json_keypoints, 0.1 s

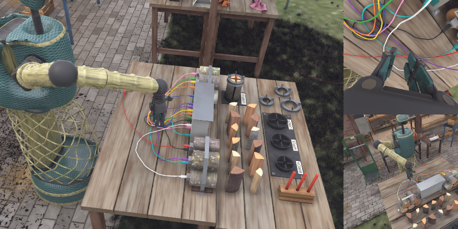R 776 -188 168, 0 0 -100, 54 -84 0, 30. Base. Camera 1082 -1440 1405, -14 72 -68, 97 22 5
{"arm": {"points": [776.2, -187.2, 288.4, 762.9, -166.7, 168.3, 789.7, -208.9, 168.5]}, "base": [0.0, 0.0, 0.000]}

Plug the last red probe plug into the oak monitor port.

{"arm": {"points": [732.9, -138.7, 278.1, 715.1, -120.4, 158.2, 749.1, -157.0, 158.0]}}
